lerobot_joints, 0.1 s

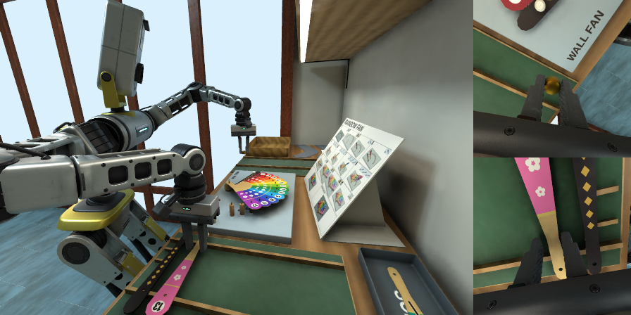R joints 115 86 -121 130 -93 84 -27, 312 -335 854, 0 0 -100, -94 33 0, 24. L joints 123 36 -126 92 116 -75 131, 482 198 938, 0 0 -100, -100 6 0, 20. Torso joints 332. Base. Camera 389 -778 1186, 6 96 -27, 100 -7 -4
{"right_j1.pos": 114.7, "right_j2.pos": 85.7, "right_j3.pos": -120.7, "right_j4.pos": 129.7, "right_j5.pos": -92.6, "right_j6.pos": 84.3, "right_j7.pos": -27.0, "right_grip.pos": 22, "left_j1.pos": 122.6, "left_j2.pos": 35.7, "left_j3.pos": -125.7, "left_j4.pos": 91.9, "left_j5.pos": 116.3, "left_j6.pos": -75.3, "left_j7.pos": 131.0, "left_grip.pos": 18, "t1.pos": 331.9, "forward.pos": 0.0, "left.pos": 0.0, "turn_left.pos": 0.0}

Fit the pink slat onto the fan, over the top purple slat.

{"right_j1.pos": 114.3, "right_j2.pos": 85.7, "right_j3.pos": -120.9, "right_j4.pos": 129.6, "right_j5.pos": -93.1, "right_j6.pos": 83.7, "right_j7.pos": -27.0, "right_grip.pos": 22, "left_j1.pos": 122.6, "left_j2.pos": 35.7, "left_j3.pos": -125.7, "left_j4.pos": 91.8, "left_j5.pos": 116.3, "left_j6.pos": -75.3, "left_j7.pos": 131.0, "left_grip.pos": 0, "t1.pos": 331.9, "forward.pos": -0.2, "left.pos": 0.0, "turn_left.pos": 0.0}
